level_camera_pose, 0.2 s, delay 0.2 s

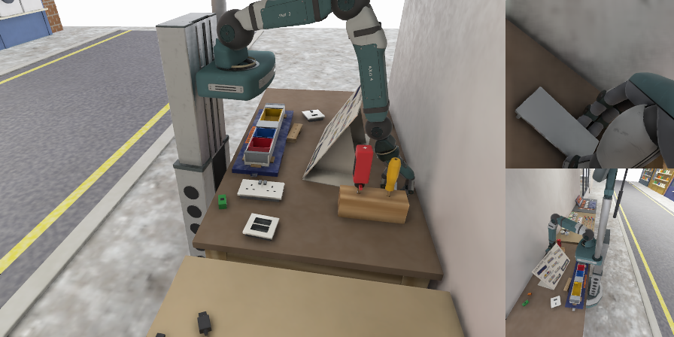R 430 669 878, -17 99 2, 92 17 -35, 32, tips 15 21 124, 24 69 126, 7 69 126. Base. Camera 688, -2 54 84, 100 3 0
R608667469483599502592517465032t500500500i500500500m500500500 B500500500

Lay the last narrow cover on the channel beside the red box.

R609667467486599500592514464018t500504499i500498500m500499499
